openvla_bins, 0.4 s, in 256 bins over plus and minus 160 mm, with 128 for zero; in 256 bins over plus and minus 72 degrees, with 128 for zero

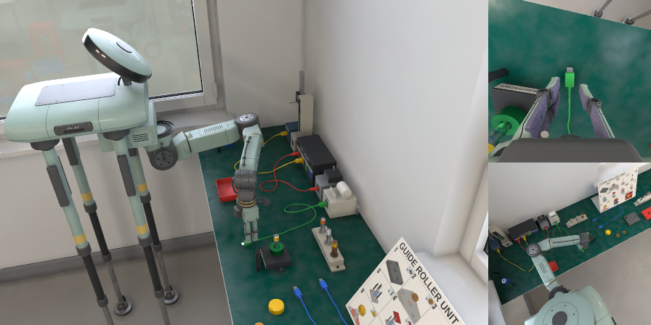R 19 262 1621, 6 83 56, -36 -50 78, 34. Base. Camera 1175, -6 -83 -56

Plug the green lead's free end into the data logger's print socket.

129 145 139 128 128 128 73 128 128 128
